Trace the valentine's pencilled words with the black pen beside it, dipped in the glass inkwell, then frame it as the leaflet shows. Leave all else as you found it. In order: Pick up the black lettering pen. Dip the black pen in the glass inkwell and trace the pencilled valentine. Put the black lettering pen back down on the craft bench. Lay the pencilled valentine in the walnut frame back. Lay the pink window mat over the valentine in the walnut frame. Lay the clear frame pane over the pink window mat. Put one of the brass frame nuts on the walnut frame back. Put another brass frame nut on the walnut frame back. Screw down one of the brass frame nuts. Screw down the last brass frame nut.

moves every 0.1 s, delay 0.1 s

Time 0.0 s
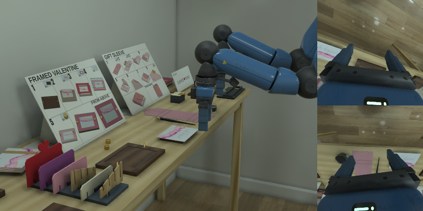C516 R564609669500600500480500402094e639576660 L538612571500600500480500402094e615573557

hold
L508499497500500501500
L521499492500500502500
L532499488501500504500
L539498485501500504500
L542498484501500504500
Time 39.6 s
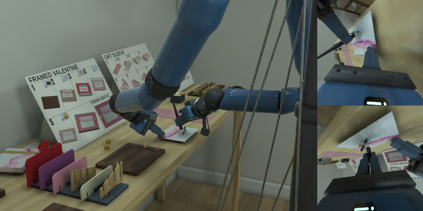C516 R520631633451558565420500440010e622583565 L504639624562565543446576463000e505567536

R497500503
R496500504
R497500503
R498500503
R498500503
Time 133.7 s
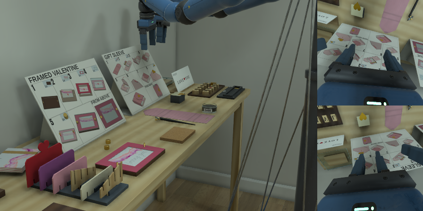C516 R506573781493598483462481410032e574528745 L491574747504600509461510408084e532529678

B522451488
B519457489
B516464491
B513471493
B510478495
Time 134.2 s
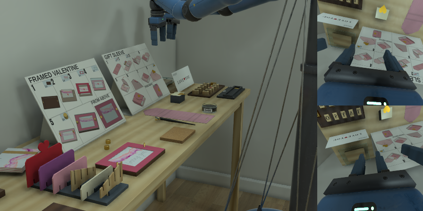C516 R517573809492598483458481411032e582528768 L501574776504600509458510410084e538529701

B506486497
hold
B503497499
B507494499
B512489499
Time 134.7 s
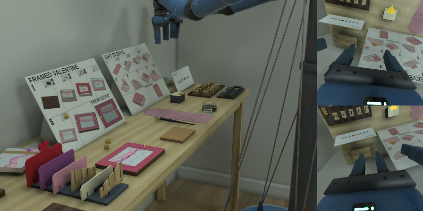C516 R520573817492598483457481412032e585528777 L504573784504599509456510411084e540529711

B517484500
B521480499
B524477499
B525475498
B526475499
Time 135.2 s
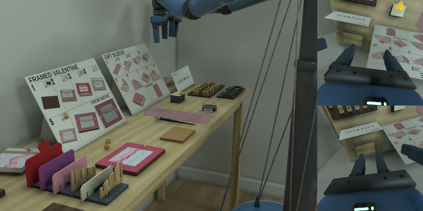C516 R519573831492598483457481412032e583528788 L503574797504600509456510411084e539529723

B526475499
B525476499
B523478499
B520481499
B517484499
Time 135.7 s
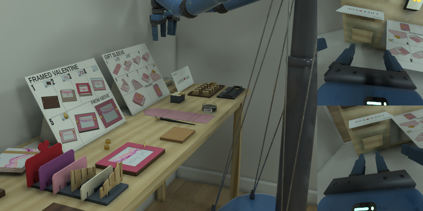C516 R517573852492598483457481412032e581528811 L501574819504600509456510411084e536529746

B513487499
B509492500
hold
hold
hold
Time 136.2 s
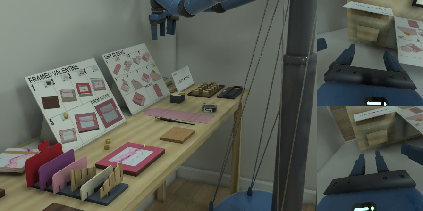C516 R516573860492598483456481412032e581528817 L500574826504600509456510411084e535529751

hold
hold
hold
hold
B503500501
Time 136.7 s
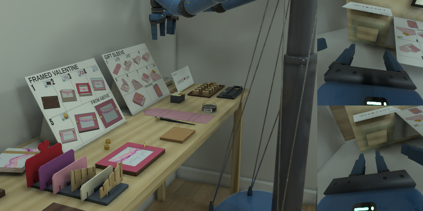C516 R516573859492598483456481412032e581528816 L500574826504600509456510411084e535529751

B508500503
B511499504
B510499503
hold
hold
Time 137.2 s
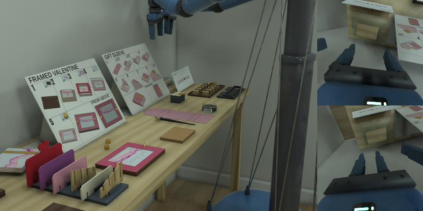C516 R511573860492598483457481412032e576528819 L495574827504599509457510410084e532529753

hold
hold
hold
hold
hold
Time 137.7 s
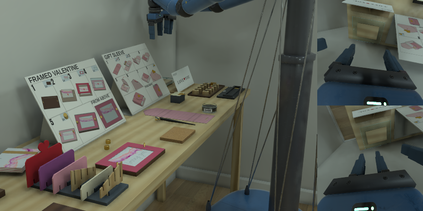C516 R513572860491598483457481412032e577528818 L497573827504599509456510411084e532529753

hold
hold
hold
hold
R501503499e500504500 L501503499e500504500
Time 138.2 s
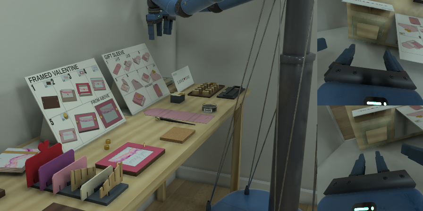C516 R512573860492598483457481412032e577528819 L496574827504600509456510411084e532529753

R500509500e500509500 L500509500e500509500
R499514501e500514500 L499514500e500514500
R499518501e500518500 L499518501e500518500
R500522500e500522500 L500522500e500521500
R501525499e500523499 L501525500e500523500
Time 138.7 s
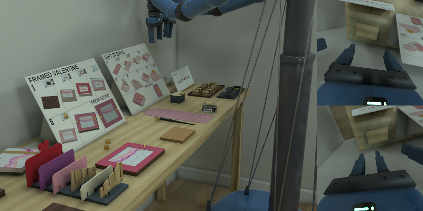C516 R512580861492598483457481412032e577536819 L496581827504600509456510411084e532537753

R501525499e500523499 L501525499e500523499
R500523499e500521500 L500523499e500521500
R500519500e500519500 L500519500e500519500
R500518500e500519500 L500518500e500519500
R500518500e500520500 L500518500e500519500
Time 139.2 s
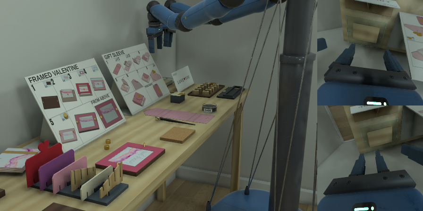C516 R512593860492598483457481412032e577548818 L496594827504600509456510411084e532549753

R500519500e500521500 L500519500e500520500
R500520500e500521500 L500520500e500521500
R501521499e500522500 L501521499e500522500
R500519499e500521500 L500520499e500521500
R500521500e500521500 L500521500e500521500
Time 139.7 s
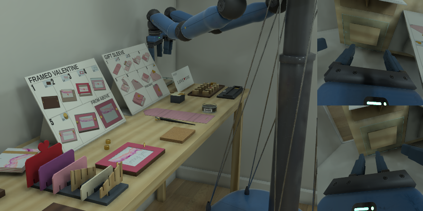C516 R512604860492598483457481412032e577559818 L496605827504600509456510411084e532560753

R500521500e500521500 L500521500e500521500
R501520500e500521500 L501520500e500521500
R500520500e500521500 L501520500e500521500
R500521500e500521500 L500520500e500521500
R500521499e500522500 L500520499e500521500
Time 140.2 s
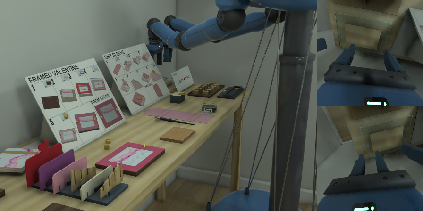C516 R512616860492598483457481412032e577571818 L496617827504600509456510411084e532572753

R500520499e500521500 L500520499e500520500
R501519500e500520500 L500520500e500520500
R501516500e500519500 L500517500e500519500
R500512500e499517501 L500512500e500517501
R500507500e499510500 L500506500e500511501
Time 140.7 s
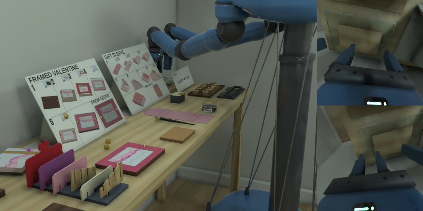C516 R512626860492598483457481412032e577582819 L496627827504600509456510411084e532583753

hold
hold
hold
hold
hold
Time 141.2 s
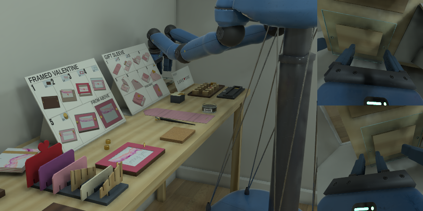C516 R512627860492598483457481412032e577582819 L496628827504600509456510411084e532583753

R499508498500499500500 L497507490500499500500
R499515497500498500500 L495514481500498500500
R499517497 L497517486
R499516498 L499516496
R500515499 L500515500
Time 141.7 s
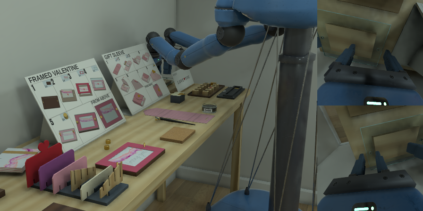C516 R512633859492598483459481411032e577584818 L494634822504599509458510410084e532591749

R500512499 L501512501
R499506497 L501507502
R498502495 L501502502
R498500495 L502500503
R499500496 L504499505
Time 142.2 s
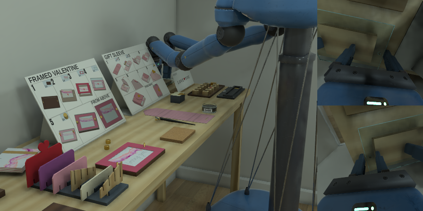C516 R511638858492598483459481411032e577586817 L495638823504600509458510410084e533591749

R503498500 L506498506
R507495503 L510495508
R509490505 L512491510
R509486505 L512487509
R505484502 L508484506
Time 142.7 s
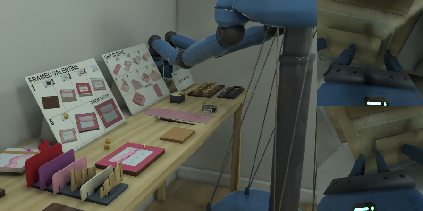C516 R514635860492598484458482411034e579588818 L498635826504600509458510410086e534589752

R501484499 L504484503
R499489498 L502490502
hold
hold
L502499502
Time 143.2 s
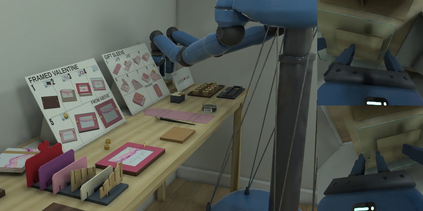C516 R515630861492598484458482411034e579587818 L499631827504600509458510410086e534587752

R499496497 L502496502
R499492497e500493499 L502492501e501492501
R498487497e500487499 L501488501e501487500
R498483497e500483500 L502484502e501483501
R499480497e500482500 L502480502e501481501
R499476498e499479500 L502476502e500478501
